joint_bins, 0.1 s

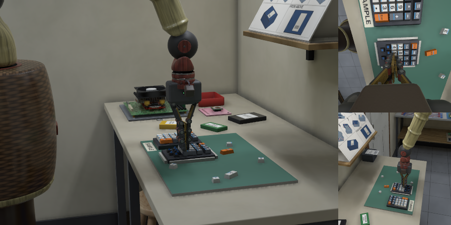R joints 10 33 38 89 0 20 -97, 544 -90 52, -1 0 -100, 100 -5 -1, 0. Torso joints 373. Base. Camera 131 -1501 483, 25 94 -23, 96 -26 -3

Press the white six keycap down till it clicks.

128 125 128 130 128 129 128 35 128 128 128 128
